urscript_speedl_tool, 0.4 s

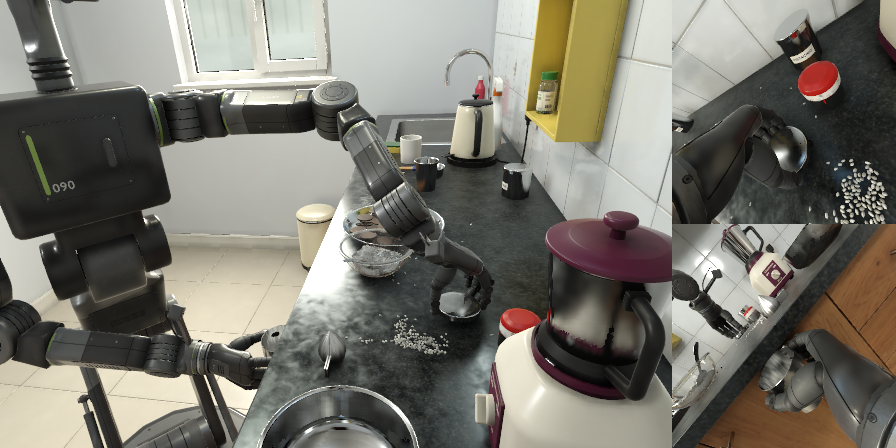R -138 557 655, 84 9 54, 54 0 -84, 68, tips 15 5 124, 20 88 125, 4 89 125, -12 89 121, -28 89 109. L 194 476 644, 0 100 0, -99 0 -16, 72, tips 14 -2 124, 22 -89 125, 4 -89 125, -13 -82 121, -28 -84 109. Camera 1410, -3 42 91, 100 6 0

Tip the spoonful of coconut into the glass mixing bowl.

speedl(in_tool([0.000, 0.000, 0.000, 0.00, 0.00, 0.00]), a=5) # right
rq_move(114) # right
set_thumb([0.000, 0.000, 0.000]) # right
set_index([0.003, 0.000, 0.000]) # right
set_middle([0.000, 0.000, 0.000]) # right
set_ring([-0.001, 0.002, -0.003]) # right
set_little([0.000, 0.000, 0.000]) # right
speedl(in_tool([-0.133, -0.152, 0.001, 0.02, 0.00, 0.00]), a=5) # left
rq_move(104) # left
set_thumb([0.000, 0.000, 0.000]) # left
set_index([0.000, 0.000, 0.000]) # left
set_middle([0.000, 0.000, 0.000]) # left
set_ring([0.000, 0.000, 0.000]) # left
set_little([0.000, 0.000, 0.000]) # left
